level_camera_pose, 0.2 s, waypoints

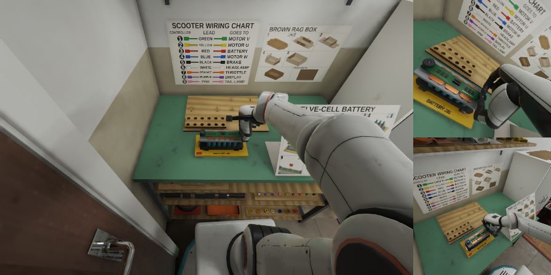R 161 542 500, -1 100 1, 1 -1 100, 8, tips 25 46 154, 26 87 156, 9 64 89, -14 60 80, -31 60 72. Base. Camera 635, 0 75 66, 100 0 0
R540636375499600501501499600008t500500500i500500500m500500500r500500500l500500500 B500500500

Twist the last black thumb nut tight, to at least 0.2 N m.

R540636375500600501515499599000t501508496i501491495m500499500
